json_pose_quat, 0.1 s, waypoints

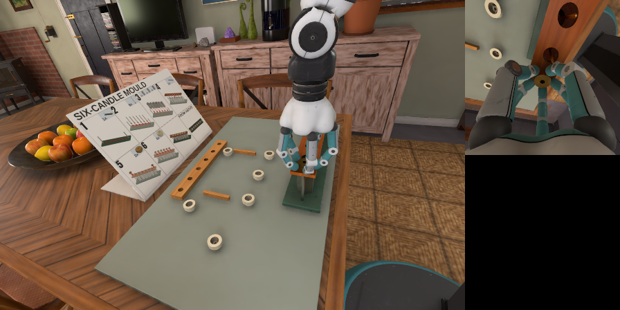R 404 121 144, -1 0 -100, -92 39 1, 29, tips 0 -23 146, 21 -7 147, 13 18 147, -13 19 146, -22 -7 147. Base. Camera 275 525 455, 52 -64 -56, -82 -56 -12
{"arm": {"position": [0.404, 0.121, 0.144], "rotation": [0.001, 0.550, -0.835, -0.003], "gripper": 0.029, "thumb": [0.000, -0.023, 0.146], "index": [0.021, -0.007, 0.147], "middle": [0.013, 0.018, 0.147], "ring": [-0.013, 0.019, 0.146], "little": [-0.022, -0.007, 0.147]}, "base": [0.000, 0.000, 0.000]}

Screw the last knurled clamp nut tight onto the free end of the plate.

{"arm": {"position": [0.405, 0.121, 0.143], "rotation": [0.000, 0.549, -0.836, -0.003], "gripper": 0.023, "thumb": [0.000, -0.017, 0.146], "index": [0.019, -0.006, 0.147], "middle": [0.013, 0.017, 0.147], "ring": [-0.012, 0.016, 0.146], "little": [-0.021, -0.007, 0.146]}, "base": [0.001, 0.000, 0.000]}
